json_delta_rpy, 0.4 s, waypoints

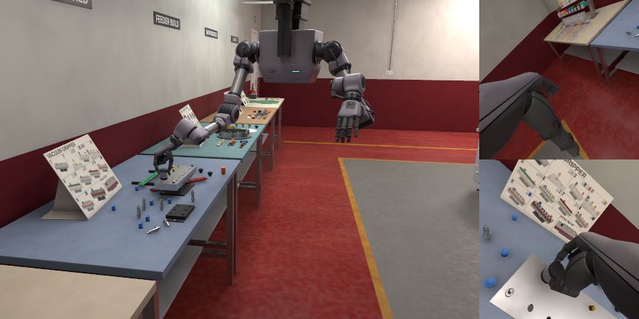R 567 -404 123, 1 1 -100, 32 -95 -1, 14, tips 14 26 124, 22 67 125, 5 43 66, -12 41 58, -27 39 53. L 498 375 336, 0 0 -100, -100 0 0, 96, tips 15 12 123, 26 -105 124, 5 -106 125, -16 -106 122, -40 -102 103. Base. Camera 2029 629 615, -89 -40 -24, -41 91 1

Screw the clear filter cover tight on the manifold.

{"right": {"position": {"x": -0.4, "y": 2.1, "z": 1.0}, "rotation": {"roll": -0.6, "pitch": 0.6, "yaw": -34.1}, "thumb": {"thumb_x": -0.8, "thumb_y": -0.3, "thumb_z": 0.1}, "index": {"index_x": 0.0, "index_y": 0.8, "index_z": 0.0}, "middle": {"middle_x": 0.0, "middle_y": 0.0, "middle_z": 1.3}, "ring": {"ring_x": 0.0, "ring_y": -1.0, "ring_z": 0.0}, "little": {"little_x": 0.0, "little_y": -0.9, "little_z": 0.5}}, "left": {"position": {"x": 0.0, "y": -0.1, "z": 0.0}, "rotation": {"roll": -0.1, "pitch": 0.0, "yaw": 0.0}, "index": {"index_x": 0.0, "index_y": 0.1, "index_z": 0.0}, "middle": {"middle_x": 0.0, "middle_y": 0.1, "middle_z": 0.0}}, "base": {"forward": 0.1, "left": 0.0, "turn_left": 0.0}}
